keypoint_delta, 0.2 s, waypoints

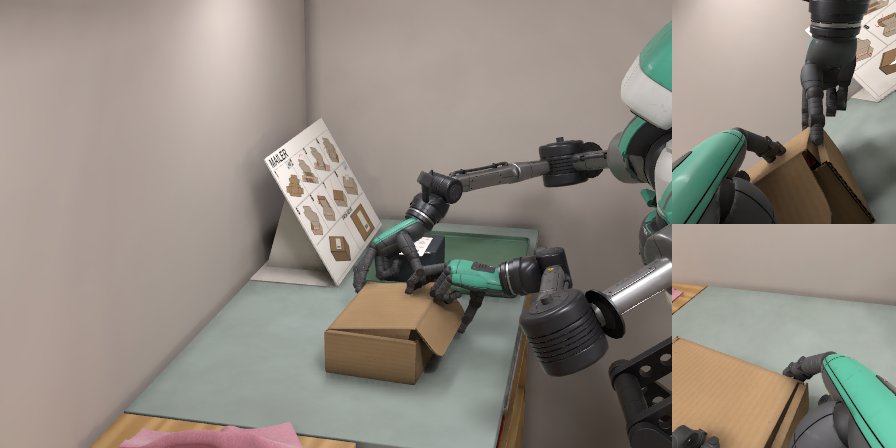R 95 659 1672, 1 75 -66, -97 15 16, 96, tips 16 -12 123, 24 106 124, 7 106 125, -10 40 66, -22 39 60. L 173 670 1595, -56 80 18, 77 59 -23, 96, tips 15 10 123, 24 -103 125, 6 -103 125, -10 -40 66, -22 -39 59. Base. Camera 736, 0 31 95, 100 1 0

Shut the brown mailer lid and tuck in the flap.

R503500501498501501498499502t497501500i500500500m500500500r500500500l500500500 L498501501494494501511512496t499496501i499505502m500515501r500500500l500500500 B500500500
